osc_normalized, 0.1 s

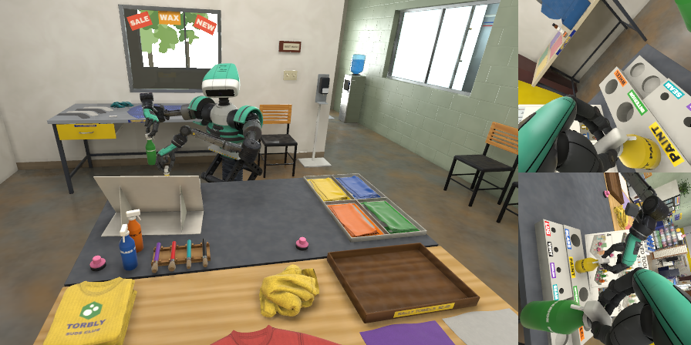R 496 -137 290, 45 1 -89, 2 100 2, 12, tips 16 33 123, 24 61 125, 7 61 124, -10 43 56, -22 42 51. L 570 108 178, 12 12 -99, -76 65 -2, 15, tips 15 -33 123, 23 -62 125, 7 -63 125, -10 -43 56, -22 -42 51. Base. Camera 1382 1331 806, -72 -56 -41, -63 78 4

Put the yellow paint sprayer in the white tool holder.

[0.000, 0.000, 0.000, 0.000, 0.000, 0.000, 1.00, 0.000, 0.000, 0.000, 0.000, 0.000, 0.000, 0.000, 0.000, 0.000, 0.000, 0.000, 0.000, 0.000, 0.000, 0.000, 0.000, 0.000, 0.000, 0.000, 0.000, 0.000, 0.66, 0.000, 0.009, 0.002, -0.001, -0.012, 0.002, 0.001, -0.011, 0.001, 0.000, 0.000, 0.000, 0.000, 0.000, 0.000, 0.000, 0.000, 0.000]
